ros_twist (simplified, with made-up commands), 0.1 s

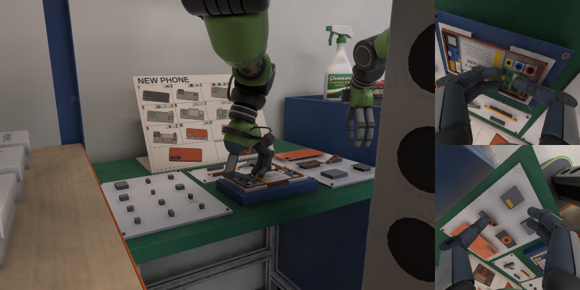R 296 -291 86, 0 0 -100, -86 50 0, 66, tips 0 -42 145, 12 41 147, -12 41 147. L 300 41 24, 5 -28 -96, -15 95 -29, 19, tips 0 17 126, 12 -19 130, -12 -19 131. Base. Camera -282 428 271, 87 -44 -23, -46 -89 -2

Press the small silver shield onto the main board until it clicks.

right_twist: {linear: {x: 0.000, y: 0.000, z: 0.000}, angular: {x: 0.00, y: 0.00, z: 0.00}}
right_gripper: {position: 0.066}
right_thumb: {thumb_x: 0.000, thumb_y: 0.000, thumb_z: 0.000}
right_index: {index_x: 0.000, index_y: 0.000, index_z: 0.000}
right_middle: {middle_x: 0.000, middle_y: 0.000, middle_z: 0.000}
left_twist: {linear: {x: -0.003, y: 0.001, z: 0.022}, angular: {x: 0.00, y: 0.00, z: 0.00}}
left_gripper: {position: 0.025}
left_thumb: {thumb_x: 0.000, thumb_y: 0.000, thumb_z: 0.000}
left_index: {index_x: 0.000, index_y: 0.000, index_z: 0.000}
left_middle: {middle_x: 0.000, middle_y: 0.000, middle_z: 0.000}
cmd_vel: {linear: {x: 0.000, y: 0.000}, angular: {z: 0.00}}
